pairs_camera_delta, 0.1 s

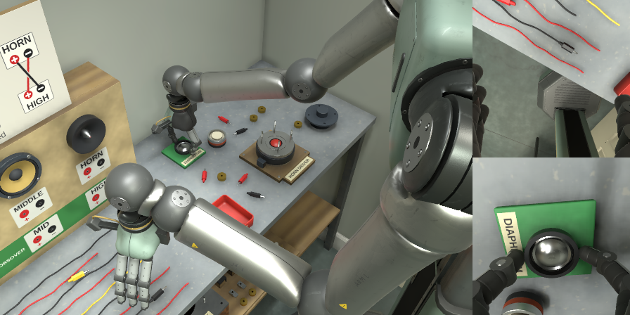R -155 -38 1378, -1 69 72, -76 -48 45, 54, tips 0 -36 145, 23 99 132, 0 35 146, -23 102 129. L -171 208 906, -1 69 72, 25 -69 67, 126, tips 0 76 145, 23 -74 147, 0 -74 147, -23 -74 147. Base. Camera 1001, 1 -69 -72

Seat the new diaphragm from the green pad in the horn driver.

R: position x=+0 y=+0 z=+0 grip=-18 thumb thumb_x=+0 thumb_y=+7 thumb_z=-2 index index_x=+0 index_y=-3 index_z=+2 middle middle_x=+0 middle_y=-11 middle_z=-2 ring ring_x=+0 ring_y=-6 ring_z=+5 | L: position x=+0 y=+0 z=+0 rotation rx=+0.1 ry=+0.0 rz=+0.0 | base forward=+0 left=+0 turn_left=+0.0
